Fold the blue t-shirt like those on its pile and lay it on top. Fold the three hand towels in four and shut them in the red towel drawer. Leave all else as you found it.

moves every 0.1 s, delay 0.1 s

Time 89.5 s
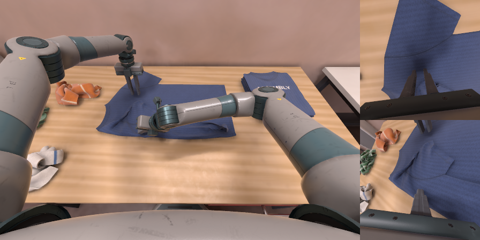C555 R452652341442578525582555518000e574593334 L437650403500599485600500501024e405555338 E500555

L500482506508500500500
L500484504507500500500
L501486502505500500500
L501491500
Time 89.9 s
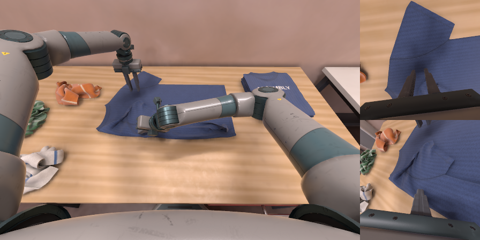C555 R452652341442578525582555518000e574593334 L436645406500600494600500501029e400551336 E500555

hold
hold
hold
hold
L500497492500500500497
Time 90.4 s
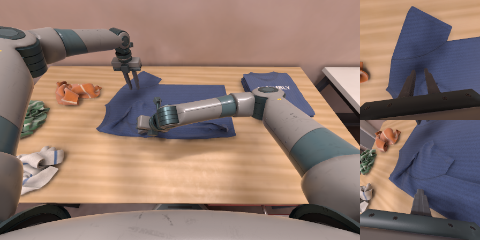C555 R452652341442578525582555518000e574593334 L436643406500600496600500501029e399549336 E500555

L500496483501500499493
L500494473501500498500
Re499500500 L500494465501500497496e469489485
L500494460501500496500
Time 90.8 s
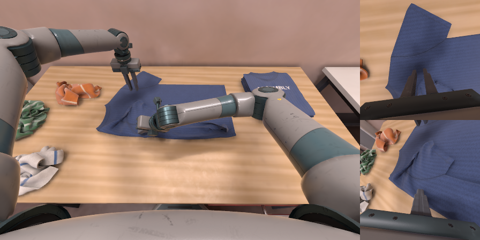C555 R452652341442578524582555518000e574593334 L436642402501600497600499501022e394548334 E500555

L500494457500500496495
L500495458500500496500
L500496459500500496496
L500497460501500496500
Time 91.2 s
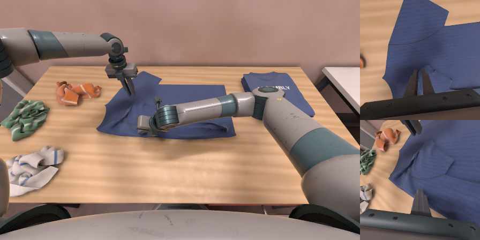C555 R452652341442578525582555518000e574593334 L436641389505600498600495501013e383544327 E500555

L499497461501500496500e473497480
L499498462500500495500e475496480
L499498464500500495492e477498481
L499499465500500495500
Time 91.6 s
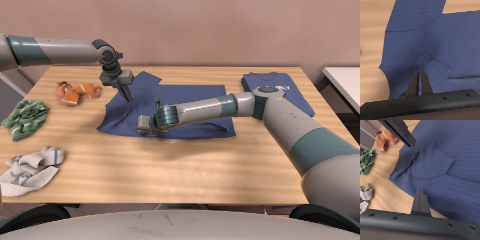C555 R452652341442578525582555518000e575593334 L436640377509600500600491501008e374543320 E500555

L499500466500500495500
L499508466500500493500
L499517467500500491500
L498524471500500490500
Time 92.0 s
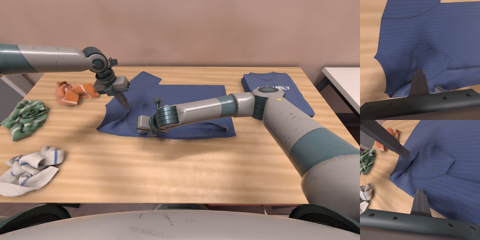C555 R452653341442578525582555518000e575593334 L435641367515599500599485501000e366544313 E500555

L497528476500500491500
L497526484
L496522489500500497500
L494514493e497507496
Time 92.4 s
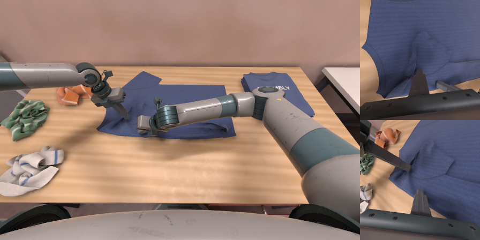C555 R452653342442578525582555518000e575593334 L434649359525597500597475501000e359550307 E500555

L491507493e496503495
L486502493e493500491
L482500491e489499487
L479499490
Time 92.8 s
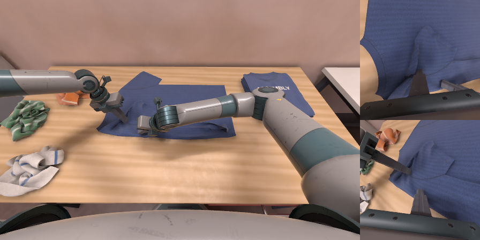C555 R452653342442578525582555518000e575593334 L432653356526597500597474501000e357552304 E500555

R501501499 L478499489
L477498489
L477498488
L477499488
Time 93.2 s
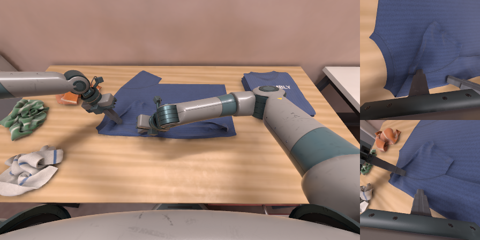C555 R452651342442578525582555518000e575592334 L425652353526597501597474501000e353550298 E500555

L477499488
L477499488
L477499487
L478499487e490498482
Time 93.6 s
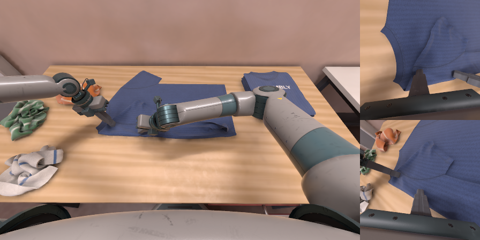C555 R452651342442578524582555518000e575592334 L417652350526597501597474501000e349550292 E500555

L477499488e491497483
L477498488
L476496488
L480493489501500501500
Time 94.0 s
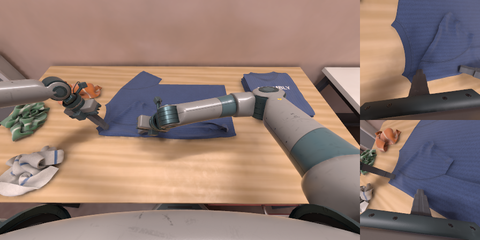C555 R452652342442578524582555518000e575593334 L409653346526597500597474501000e345551285 E500555

L484490493
L488487496502500503500
L490484499503500504500
L492480501504500504500
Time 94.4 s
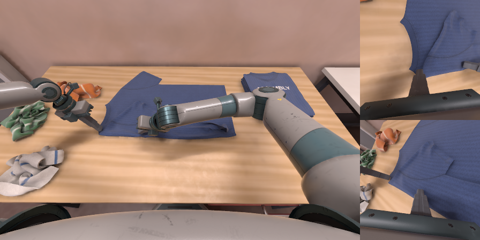C555 R452653342442578525582555518000e575593334 L403651344525597502597475500000e342550279 E500555

L494476503504500504500
L496473504504500504500
L497471506503500504500
L498472507503500503500
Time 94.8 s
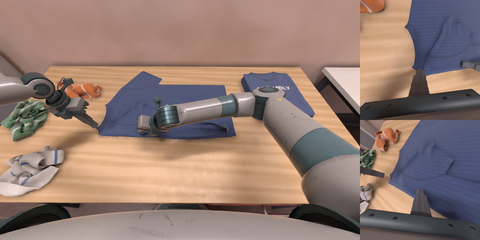C555 R452653342442578525582555518000e575593334 L401644345521598506598479500000e341548276 E500555

L499477507502500503500
L500484505
L501491502501500501500
hold
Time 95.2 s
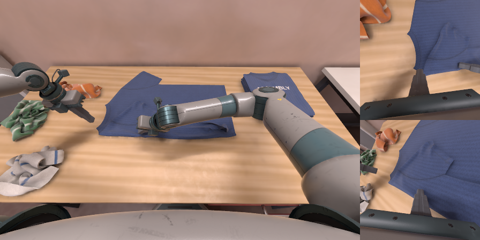C555 R452653342442578525582555518000e575593334 L400636347517598508598483499000e341546275 E500555

hold
L501499499
hold
R502498499 L502498502
R504492498500501499500 L504496507501500501500
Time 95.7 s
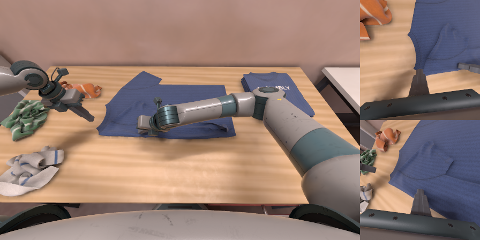C555 R452653342442578524582555518000e575593334 L400636347517598509599483499000e341546275 E500555

R506485498499501498500 L506493513503500501510
R508477497499501497500 L509490520504500502508e506493515
R512474498498502496500 L511488525506499502507e509492520
R517475497497502495500 L513486531507499502500
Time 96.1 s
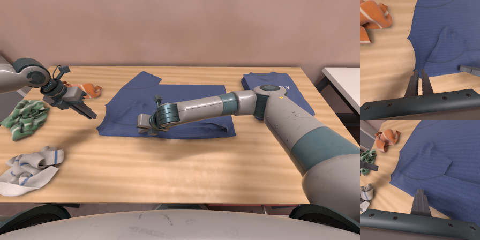C555 R453649341444579525583553517000e575591335 L401634351516598511599484499006e342545277 E500555

R522478499496502494500 L514486535507499502505
R527482499495501494500e514473507 L515486538508500502500
R531484499495501494500 L515487538508500503505
R536487499495501494500 L515488538508499503500
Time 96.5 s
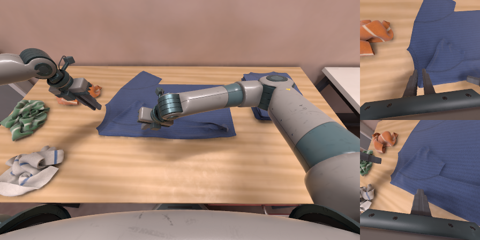C555 R459642341449583523586549514000e578583338 L405630362514597518599486498015e345543284 E500555

R539488498495501495500 L515489538508499503506
R542489499494501495500 L516490538508499503500
R544490499494501495500e532479497 L516492539509500503504e517496527
R545491500494501494500 L516494539509500502500e519497528
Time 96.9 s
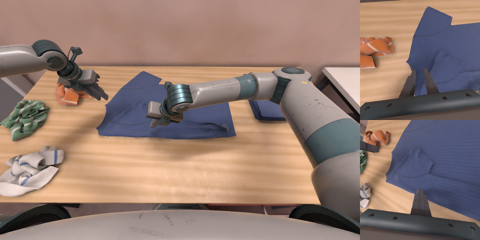C555 R471638341454587518589545510000e586577338 L410627374511596526599489498026e350541293 E500555

R546492500495501494500 L515496539508499502500
R547494499495501494500 L515497539508499502500
R546495499495501494500 L515498539507499502500
R545496499494501494500 L516499539507499502500
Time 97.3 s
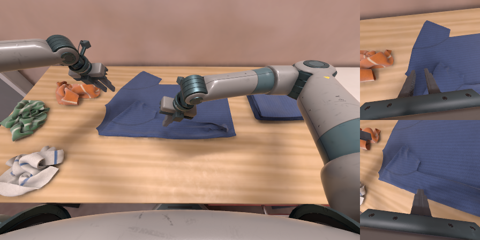C555 R485635341460591514592539506000e597570336 L414626387508594534600492498030e355540301 E500555

R544497499495500494500 L516500539507499502503
R543499500496500494500 L516500539507499502500e524503527
R542501499497500494500 L515500539507499502500e525503527
R541502499497501494500 L516500539506499502500e526502526
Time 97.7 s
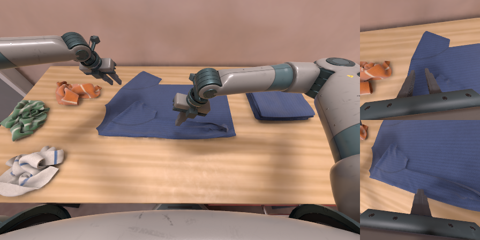C555 R499635341466594509594534504000e607566333 L419626400506591541600494498033e362542309 E500555

R541504499497501493500 L516500539506499502500e527506526
R541506499497500493500 L516501539507499502500e528508526
R541507500497500493500 L516501540507499502500e528507524
R540508500497500494500 L515503539507499502500e529509524
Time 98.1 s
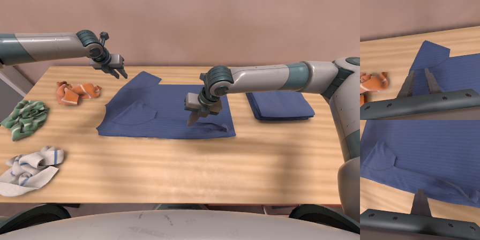C555 R512636341473596506596527502000e615564329 L424627413504588547600496499033e370543317 E500555

R540510500497501494500 L515504539507499502503e530509523
R540511500497500494500 L515504539507499501500
R538512500498500494500e517497488 L515504537506499501500
R535512500498500494500e514496490 L513505534506499501500
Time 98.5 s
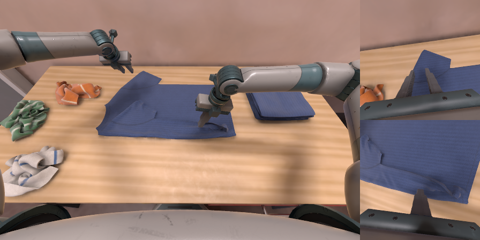C555 R525639342479598503598521501000e622562324 L428628426501585553600498500036e379545324 E500555

R529510500498500495500 L511505529505500502500
R524509500498500496500 L509504523505500501500
R517506499499500497500 L507503515503500501500
R510503499 L504502508
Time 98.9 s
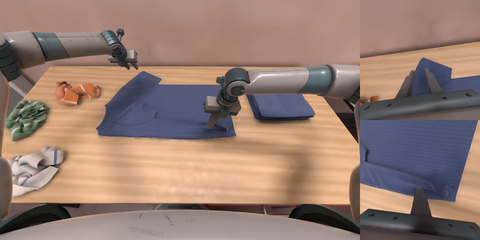C555 R535643342484599501599516501000e626561321 L432630436500582557600500500036e386548330 E500555

hold
L500499500
hold
hold
hold
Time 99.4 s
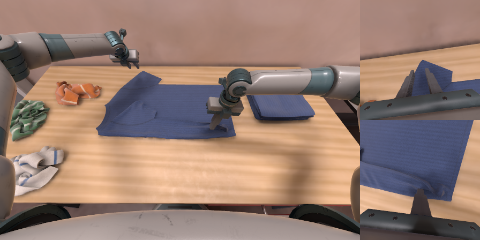C555 R537644342486599500599514501000e628561320 L433631438500581558600500501036e389549331 E500555

hold
R499499499 L499499498
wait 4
R500504498
R500508498500500501500
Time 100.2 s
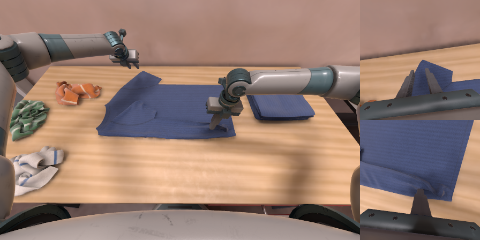C555 R537644342486599500599514501000e627561320 L433631438500581558600500501036e388549331 E500555

R501513497500500502500
R501515497500500503500
R503516498
R504515499500500502500
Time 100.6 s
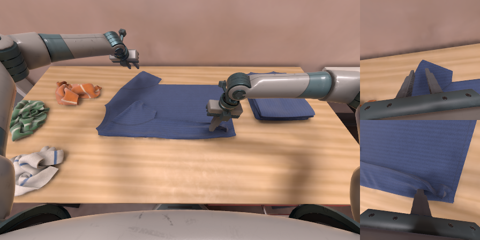C555 R537648341484599500599516501000e628564319 L433631438500581558600500501036e388549331 E500555

R506513499
R508510500
R511506502
R515503505
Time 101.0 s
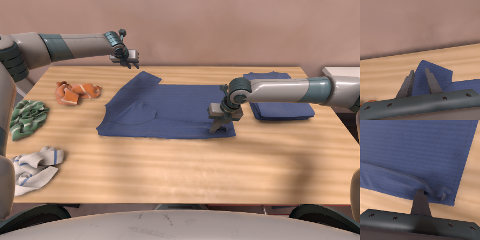C555 R539652341483599500599517501000e630567317 L433631438500581558600500501036e388549331 E500555

R520501507
R524500509
R527500510
R527500511
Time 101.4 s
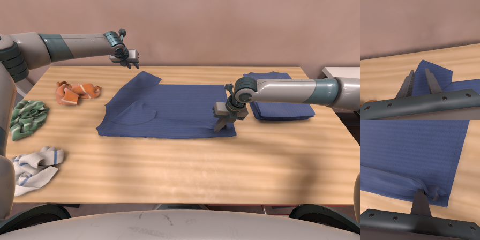C555 R546653344483598500598517501000e633566314 L433631438500581558600500501036e388549331 E500555

R528499512e514492488
R528499512
R529499512
R528499512
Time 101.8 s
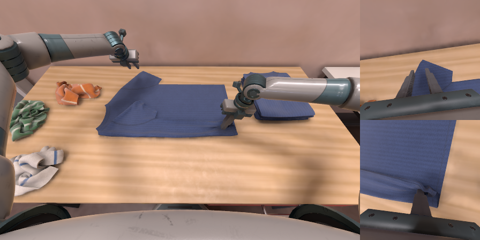C555 R554653348483598500598517501000e638564310 L433631438500581558600500501036e388549331 E500555

R529499512
R528499512
R528499513
R527499513
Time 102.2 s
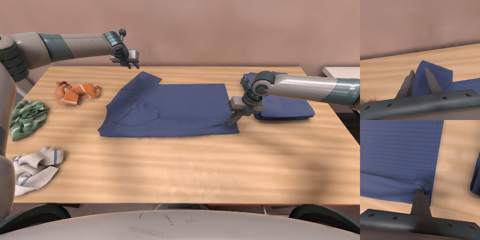C555 R564653352483598500598517501000e642563305 L433631438500581558600500501036e388549331 E500555

R526497514
R524495514
R520492513 L501499501
R515489512500501500510 L502500504
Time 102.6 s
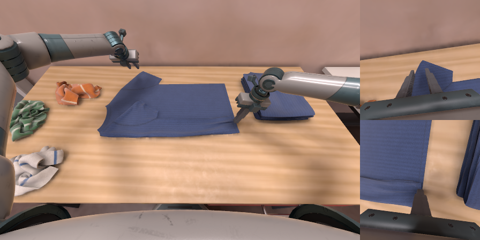C555 R572652357483598500598517501000e644562302 L433631438500581558600500501036e388549331 E500555

R508486512501501499508 L504502507
R503482515502500498509 L505504510
R497477521502500496500e489488516 L506505512
R494473527503500495513e484485522 L506506513
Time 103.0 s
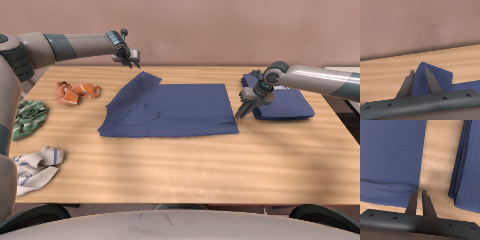C555 R575648361483599501599517500016e645560302 L434632441500581558600500500036e390550332 E500555

R492472532503500494500 L506507513
R492475536504500494503 L506508512501500500500
R490483539504500495500 L505508512
R490490541504500496500 L505508511
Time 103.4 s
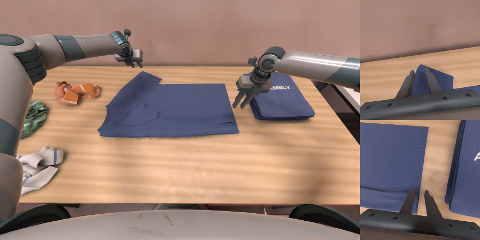C555 R573640372489599504599511501030e640556309 L436634445500581558600500501036e396553334 E500555

R489496543503501496500 L505508511
R488498545503501496503 L505509510
R486500547503500497500e463501531 L504509510
R486501548504500497500e462500530 L503510509
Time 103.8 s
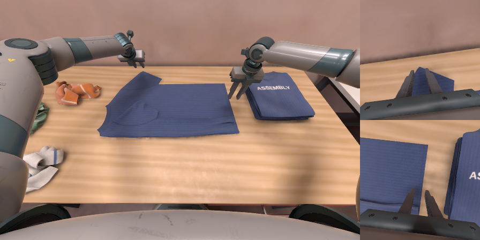C555 R569639386494600507600506500033e631555317 L438637449500581559600500500036e401556336 E500555

R486501548504500497500 L503510508
R486502548504501497500 L503510508
R487502546504500497500 L503511507
R488503545504500497503 L503512507
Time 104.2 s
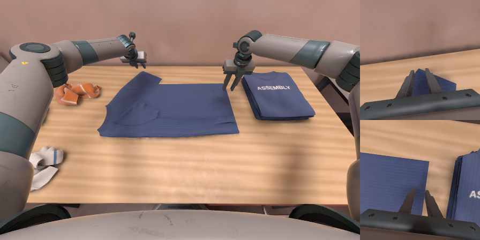C555 R565639402496599510600504500033e619555326 L439641453500581559600500500036e406559338 E500555

R491505542504500497500 L502513506
R492508539 L503513506
R495516534 L502514505
R496524530 L502513504
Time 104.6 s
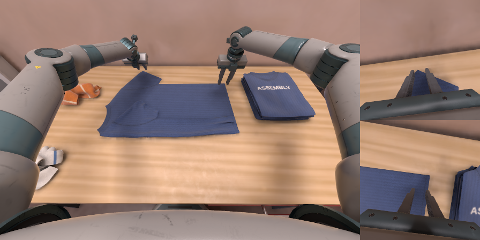C555 R562641415499599513600501501036e607557333 L440645455500581559600500500036e411563339 E500555

R497527524501500499500 L501511503
R498524518 L501508501
R499516510
hold
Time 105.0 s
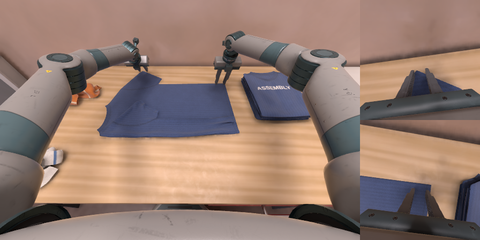C555 R561649423499599513600500501036e595563337 L440650456500581559600500500036e415567339 E500555

L500499498
hold
hold
hold
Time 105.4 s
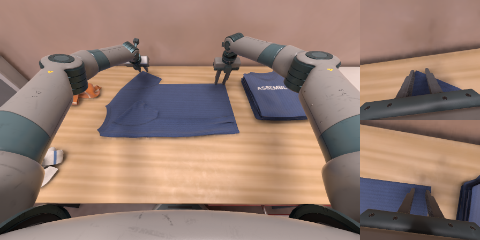C555 R561651424500599514600500501036e593565338 L440650457500581559600500500036e416568339 E500555

R501501499 L500500497
R502504499501500500500 L500502496
R503507499 L500505494
R503509500 L500507494
R503509500 L500507494
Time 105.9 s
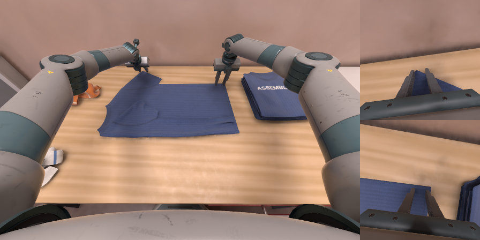C555 R561652424500599514600500501036e594566338 L440651456500581559600500501036e416569339 E500555

R501507499 L500506496
R501505498
R500504497 L500501497
hold
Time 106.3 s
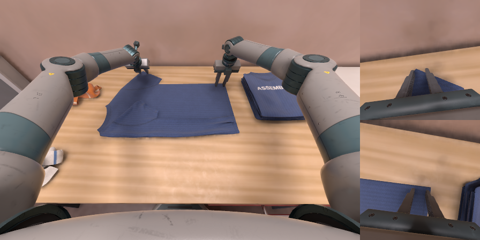C555 R562654425500599514600500501036e593567338 L440653456500581559600500501036e415570339 E500555

hold
R500503498
L500502498
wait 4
R500503498500500500493 L500502498500499500493
R499503498
